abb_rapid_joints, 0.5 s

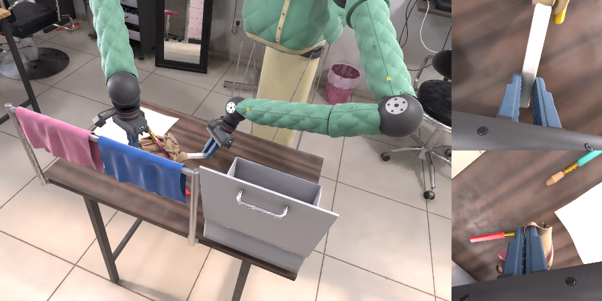R joints 97 20 -122 82 103 -62 60, 863 -38 931, -3 1 -100, -6 -100 -1, 2. L joints 70 42 -111 120 24 -59 79, 627 74 794, 48 -22 -85, -41 -91 1, 15. Torso joints 780. Camera 1330 587 1653, -62 -38 -69, -60 80 10
T_ROB_R: MoveAbsJ [97.2,19.9,-122.0,82.3,103.3,-62.2,60.5], vmax, fine, tool0;
T_ROB_R: g_MoveTo 1.7;
T_ROB_L: MoveAbsJ [69.8,41.7,-111.4,120.2,23.5,-58.7,78.9], vmax, fine, tool0;
T_ROB_L: g_MoveTo 15.0;
Set_torso [780.2];

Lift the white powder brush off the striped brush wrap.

T_ROB_R: MoveAbsJ [98.0,19.9,-122.3,82.3,102.1,-61.7,61.1], vmax, fine, tool0;
T_ROB_R: g_MoveTo 0.0;
T_ROB_L: MoveAbsJ [70.1,41.6,-112.2,120.4,24.9,-58.8,77.7], vmax, fine, tool0;
T_ROB_L: g_MoveTo 8.2;
